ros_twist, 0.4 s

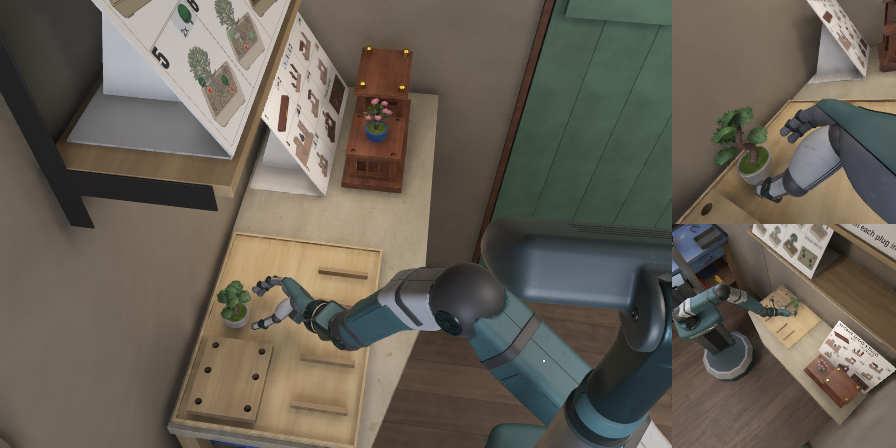R 266 689 913, -32 79 -53, 93 37 0, 68, tips 15 5 125, 21 88 125, 4 88 125. Base. Camera -313 298 2010, 59 22 -77, 35 -94 0

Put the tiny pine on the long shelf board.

twist: {linear: {x: -0.009, y: 0.017, z: -0.009}, angular: {x: 0.00, y: 0.00, z: 0.03}}
gripper: {position: 0.068}
thumb: {thumb_x: 0.000, thumb_y: 0.000, thumb_z: 0.000}
index: {index_x: 0.000, index_y: 0.000, index_z: 0.000}
middle: {middle_x: 0.000, middle_y: 0.000, middle_z: 0.000}
cmd_vel: {linear: {x: 0.000, y: 0.000}, angular: {z: 0.000}}
